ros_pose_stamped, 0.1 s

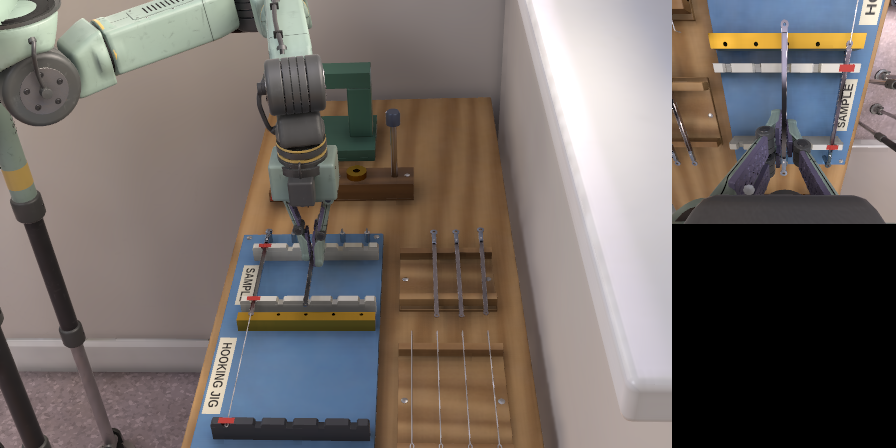R 606 -194 55, 1 0 -100, -99 11 -1, 4. Camera 645 -1151 785, 0 81 -59, 100 -4 -6
pose: {position: {x: 0.6062, y: -0.1941, z: 0.0551}, orientation: {x: -0.666, y: 0.746, z: -0.004, w: 0.002}}
gripper: {position: 0.0042}

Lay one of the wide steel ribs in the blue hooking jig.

pose: {position: {x: 0.5762, y: -0.1820, z: 0.0511}, orientation: {x: -0.666, y: 0.746, z: 0.000, w: -0.001}}
gripper: {position: 0.0000}
